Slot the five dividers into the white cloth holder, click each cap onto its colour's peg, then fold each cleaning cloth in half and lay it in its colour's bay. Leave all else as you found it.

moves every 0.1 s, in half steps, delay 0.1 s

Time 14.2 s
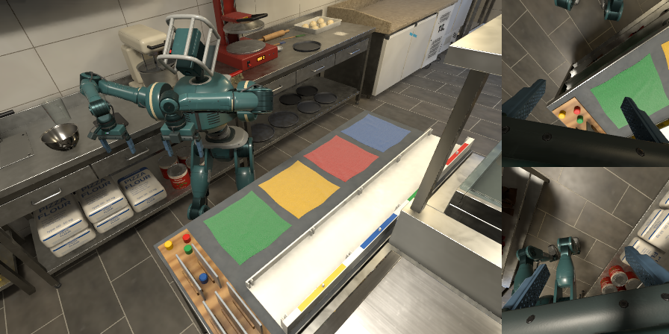C541 R339678494500600500402500517110e303623560 L424658453500600500598500483110e497616466

B506496499
B514491501
B525484500
B535478500
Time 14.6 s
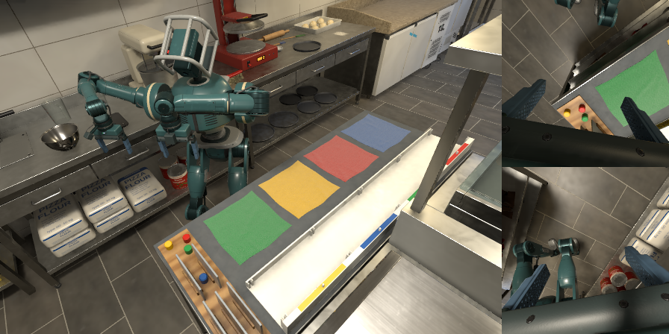C541 R335677490499600500402499517110e298622556 L420658449500600500598500483110e492616462

B543472500
B549468500
B554465499
B557464499
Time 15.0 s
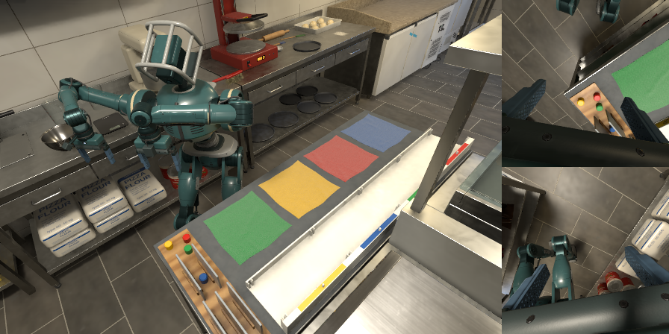C541 R319678473500600500402500518110e282622539 L404658431500600500598500483110e476616445

B558464500
B557464500
B554465500
B550468500
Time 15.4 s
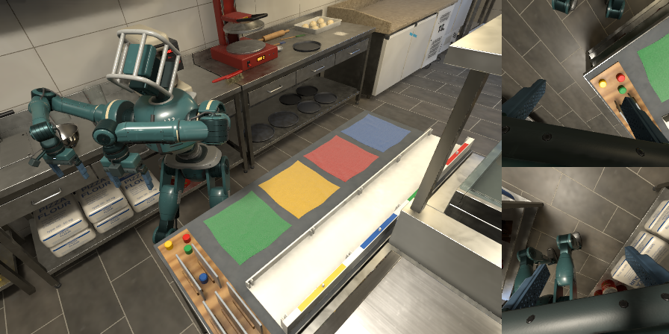C541 R299678452500600500402500518110e263622518 L385658411500600500598500482110e457616424

B543473500
B536478500
B527483500
B517489500
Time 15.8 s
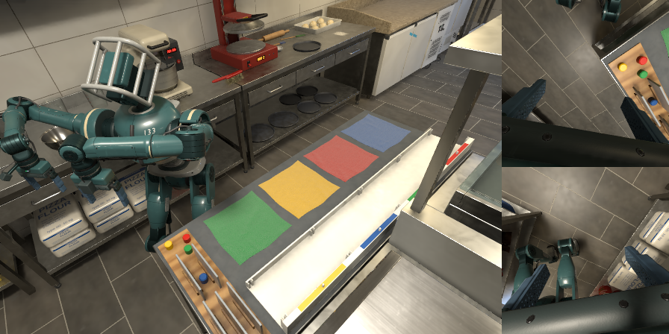C541 R287678438500600500402500518110e250622505 L372658397500600500598500482110e445616410

B507495500
hold
hold
hold
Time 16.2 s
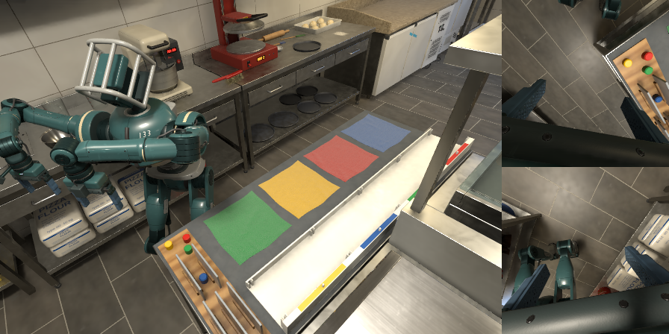C541 R286678437500600500402500518110e249622503 L371658396500600500598500482110e443616409

hold
hold
hold
L509500494500492500460
L517502487498482500460
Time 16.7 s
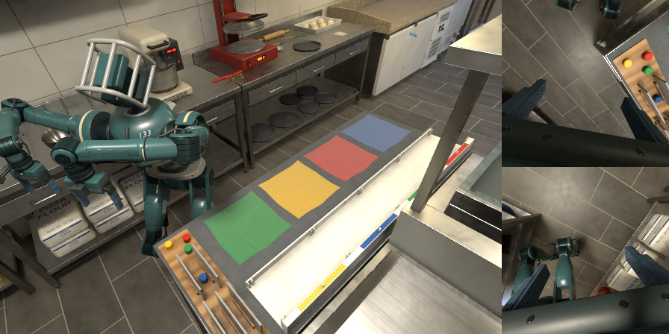C541 R285678437500600500402500518110e249622503 L371658395500600500599500483110e444616409

L528504481496472499460
L534504478496466501460
L537504474496464501460
L539504474494464501460
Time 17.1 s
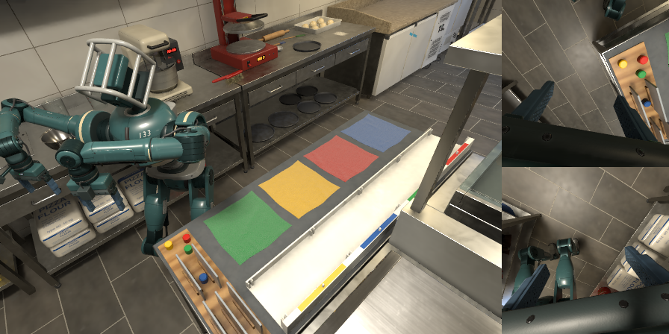C541 R285678437500600500402500518110e249622503 L377659391500600497600500504079e449616410

L537504474494464499460
L537504474496464499465
L537504472496464499500
L539504474496464501500
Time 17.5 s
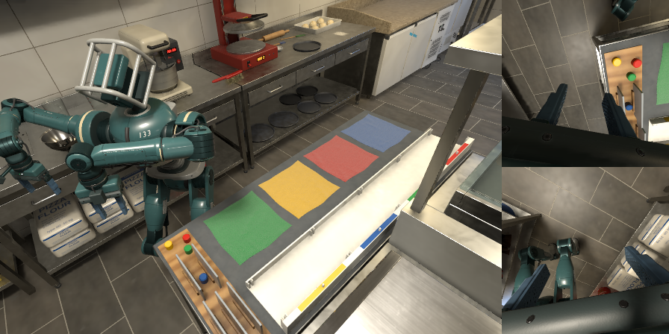C541 R285678437500600500402500518110e249622503 L385659386501600494596501529043e455616411

L539504476494464499500e526494513
L539504474494462499500
L537504474496462501500
L539504473496462501500
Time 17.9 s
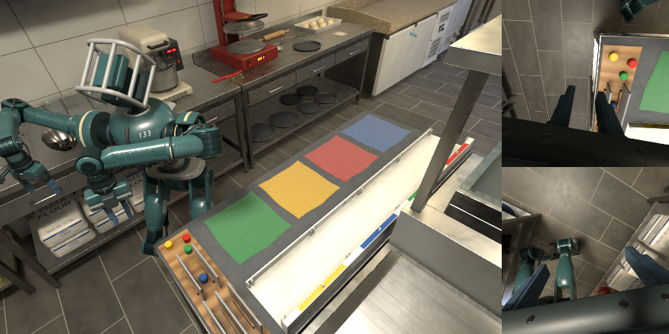C541 R285678437500600500402500518110e249623503 L393660381503600491584502554030e461616413

L539504474496464499500
L537504474494464499500
L537504474494464499500
L539504474496464501500
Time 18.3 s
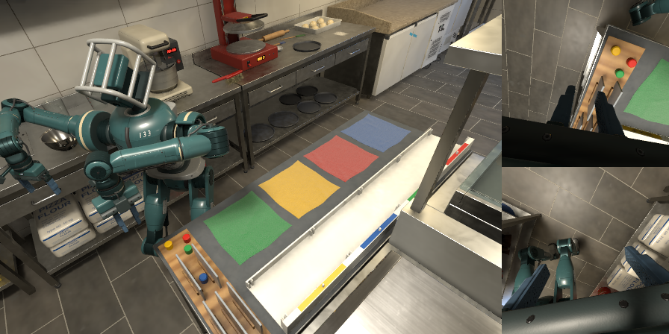C541 R285678437500600500402500518110e249623503 L401661376506599489567505574030e465617415

L539504474496464501500
L539506474494464499500
L537504474494464499500e513496508
L537504474496464501500
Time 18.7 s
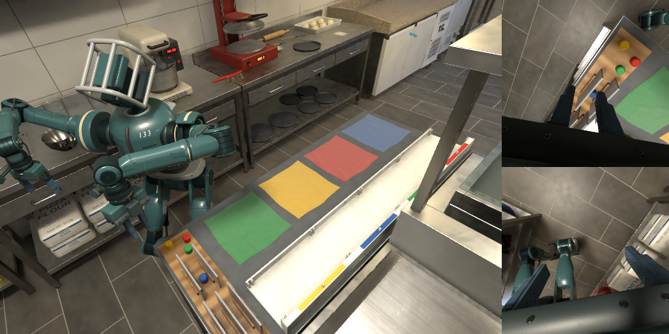C541 R285678437500600500402500518110e249622503 L409662370509599487546508589030e468617416

L537504476496464501500
L537506476493464503500
L537506476491464503500
L537508474491464504500
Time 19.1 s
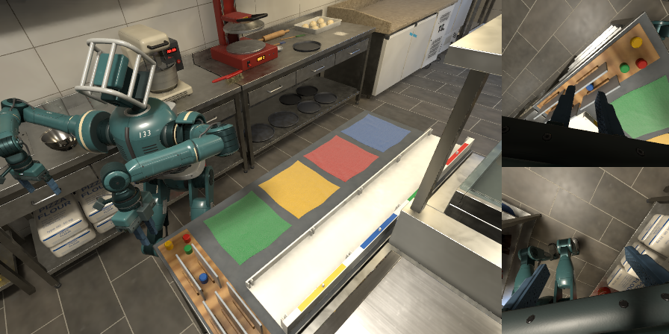C541 R285678437500600500402500518110e249622503 L417663365511598486521512597030e471618418

L535508474491464504500
L535510474491464504500
L535508476491464504500
L537508476491464506500
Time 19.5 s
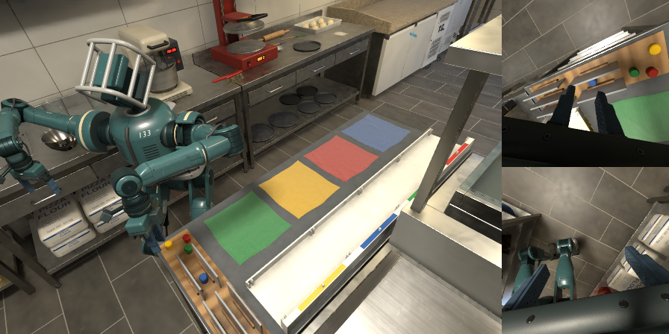C541 R285678437500600500402500518110e249622503 L425665360512598483494518598030e474620419

L537508476491466506500
L537510474491466504500e511502508
L535508474491464504500
L535506474491464504500
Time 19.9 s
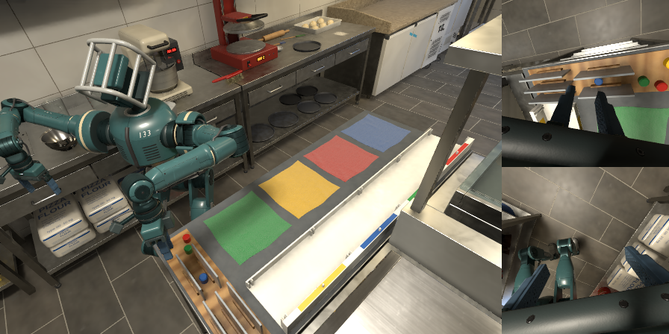C541 R285678437500600500402500518110e249623503 L432667355513597479469524592030e477621420

L537508476491464504500
L537510476491464504500
L537508476491464506500
L537508474491466504500
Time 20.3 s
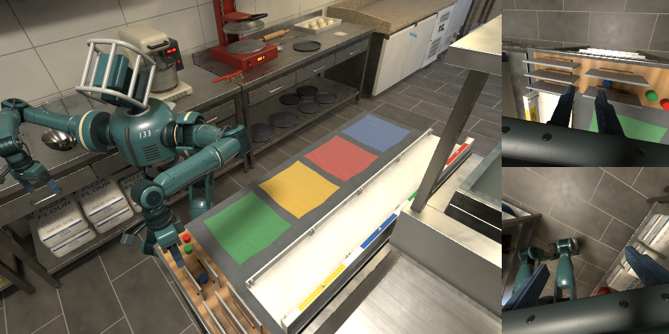C541 R285678437500600500402500518110e249623503 L440669350515596477445527579030e479623421

L537508474491466504500
L535508476491464504500
L537508476491464506500
L537508476491466504500
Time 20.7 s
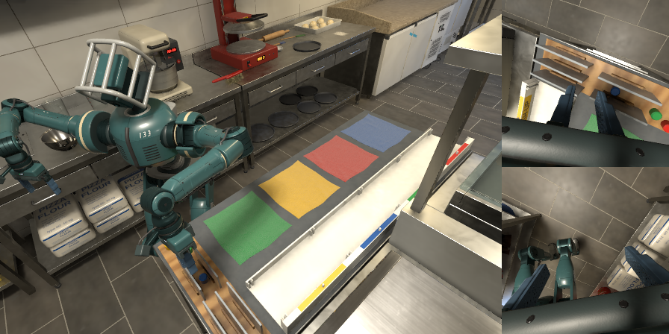C541 R285678437500600500402500518110e249623503 L448670345518595475426530560030e479624421

L537508474491464504500
L535508476491466504500
L530508481493472505500
L523506486493478503500
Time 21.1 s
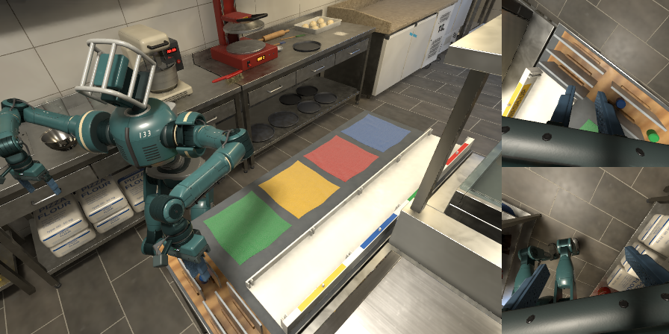C541 R285678437500600500402500518110e249623503 L455672340521594474413530539030e479626420

L512502492
L503500496498496500500
hold
L500500500
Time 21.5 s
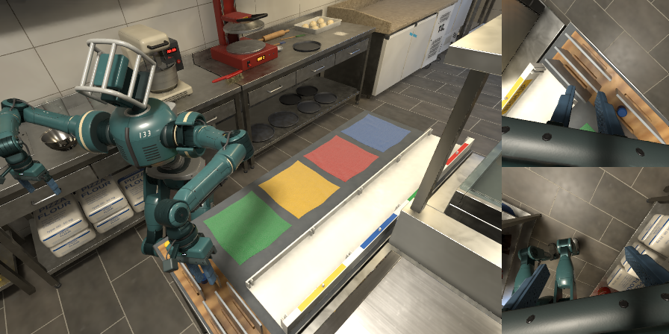C541 R285678437500600500402500518110e249623503 L457673339522594473410530531030e479626420

hold
L502504498498492502500
L507510495495484505500e500498500
L510518492493476507500
L512520490490472508500
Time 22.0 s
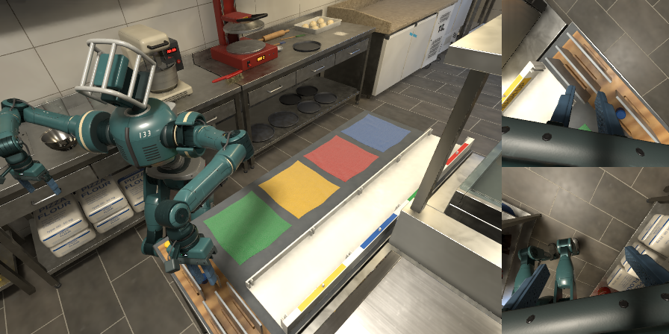C541 R285678437500600500402500518110e249623503 L458674338522594473407528523030e479626420

L514524490490468508500
L514524488490466510500
L514524488490466508500
L512522488488468508500
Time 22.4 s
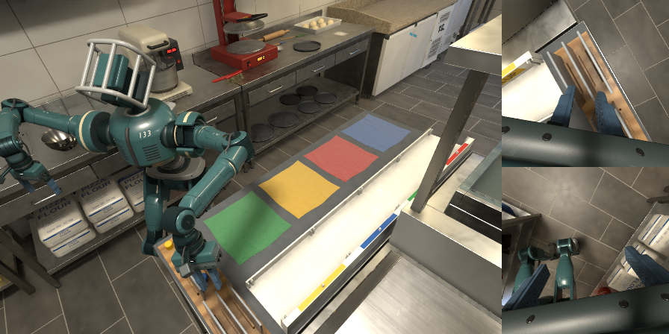C541 R285678437500600500402500518110e249623503 L461679336522593471403523499030e480629419

L512524490488468508500
L514524490490468510500
L514524490490468510500
L512522488490468508500
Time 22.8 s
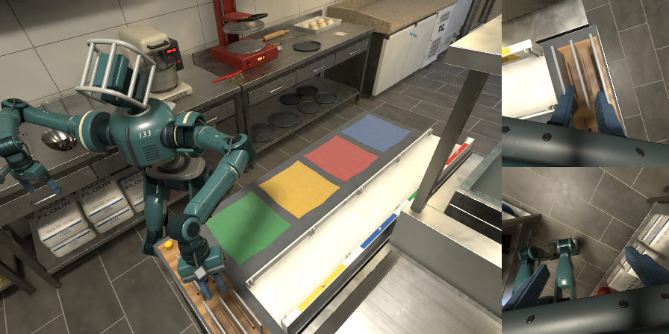C541 R285678437500600500402500518110e249623503 L464684334523592470405516475030e481631419

L514524488490466508500
L514522488488466508500
L514524490488468508500
L512522490490470508500
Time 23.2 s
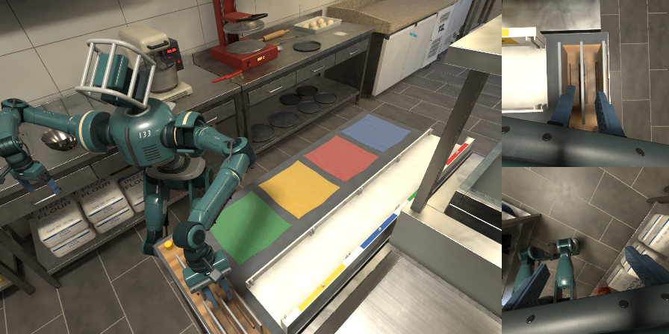C541 R285678437500600500402500518110e249623503 L467689331525591468413507451030e480633418

L510518492492474509500
L507514493493480505500
L505508497495488503500
hold
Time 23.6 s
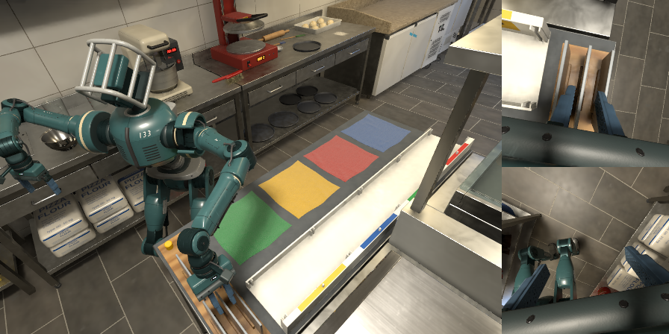C541 R285678437500600500402500518110e249623503 L469692330527591468422500437030e480635417

L500500500500500500500
hold
hold
L502508498e498496500
L504518499
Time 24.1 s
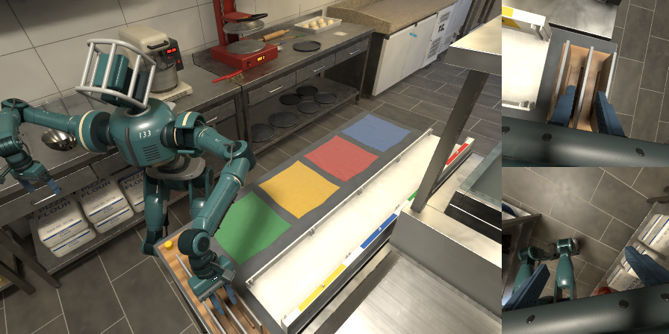C541 R285678437500600500402500518110e249623503 L469692330527591468423500437030e480635417

L507528497
L507536497500500498500
L507540495
L505540495
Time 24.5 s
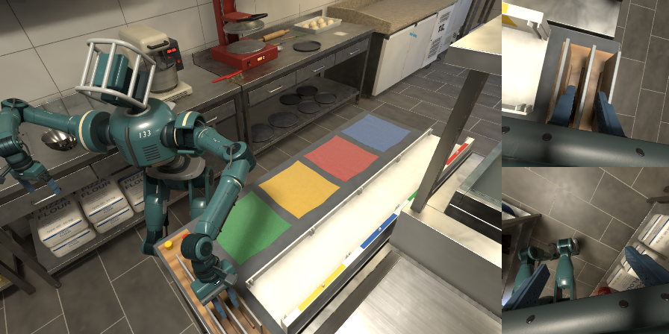C541 R285678437500600500402500518110e249622503 L470699329527591468423501437030e480637416

L505540497
L502538498
L502532498
L502524498
